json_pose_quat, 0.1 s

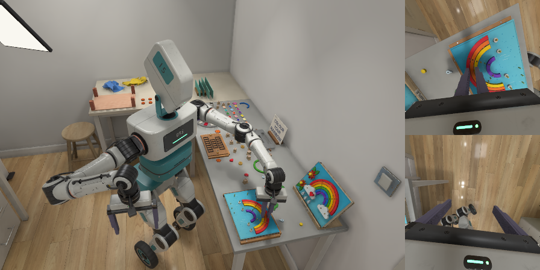R 330 -420 233, 0 0 -100, -64 -77 0, 128. L 618 80 47, 0 0 -100, -80 -60 0, 16. Base. Camera 859 -707 1064, -51 63 -59, 77 64 2
{"right": {"position": [0.330, -0.420, 0.233], "rotation": [0.001, -0.940, 0.342, 0.001], "gripper": 0.128}, "left": {"position": [0.618, 0.080, 0.047], "rotation": [0.000, 0.895, -0.445, 0.000], "gripper": 0.016}, "base": [0.000, 0.000, 0.000]}

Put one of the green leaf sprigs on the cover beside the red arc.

{"left": {"position": [0.618, 0.080, 0.049], "gripper": 0.026}}
